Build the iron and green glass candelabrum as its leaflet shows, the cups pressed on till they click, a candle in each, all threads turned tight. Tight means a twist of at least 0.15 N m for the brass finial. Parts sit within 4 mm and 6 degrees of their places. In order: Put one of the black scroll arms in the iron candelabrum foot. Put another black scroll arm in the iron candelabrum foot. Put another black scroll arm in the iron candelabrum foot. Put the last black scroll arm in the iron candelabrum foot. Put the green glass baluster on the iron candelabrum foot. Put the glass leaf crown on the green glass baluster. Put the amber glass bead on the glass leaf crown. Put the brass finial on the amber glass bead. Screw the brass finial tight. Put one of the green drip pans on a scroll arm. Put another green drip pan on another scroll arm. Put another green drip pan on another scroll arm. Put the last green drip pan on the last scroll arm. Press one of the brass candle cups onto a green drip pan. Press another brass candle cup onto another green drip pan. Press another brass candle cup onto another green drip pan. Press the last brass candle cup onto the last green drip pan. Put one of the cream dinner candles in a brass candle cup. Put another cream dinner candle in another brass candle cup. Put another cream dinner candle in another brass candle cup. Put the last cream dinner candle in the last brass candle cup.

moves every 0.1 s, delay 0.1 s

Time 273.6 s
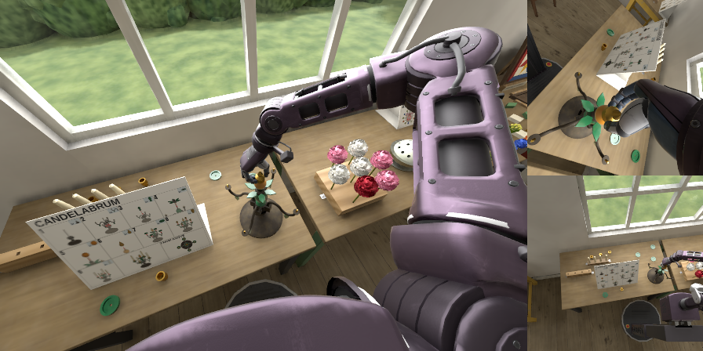C555 R496614326528596505406528482021t511523604i520556605m505556605r492534549l482533544e561534314

R500499499501557500500t506521493i498488497m499490496r500501499l500501499e513512498
R500499499501558500500
R501499500501562500500
R501499499501564499500
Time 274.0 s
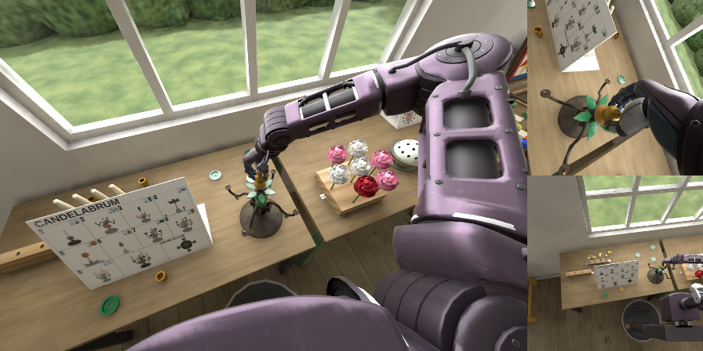C555 R496614326522596482425528559021t512523604i521557605m505556605r492535548l482534543e564535313

R501500499501565499500t505520493r499501499l500501500
R501499499501564499500e479500507
R501499498501564499500e470486506
R501499498501561499500e463476504
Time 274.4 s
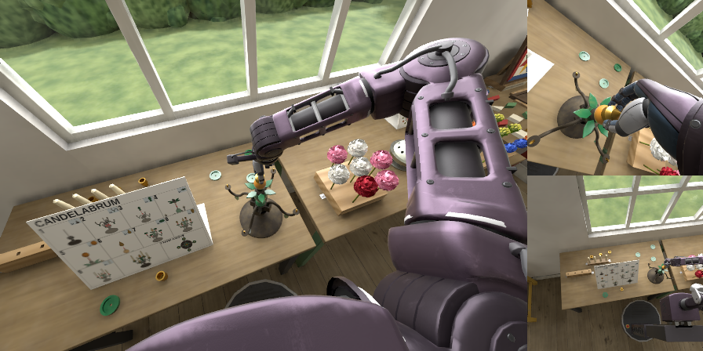C555 R496614326501596472495528596021t513523604i521557605m505556605r491536547l482535543e560538315

R501499498501554499500e463473501
R501499498500545499500e471481500
R500499499500536499500e479489500
R500499499500531500500e482490499
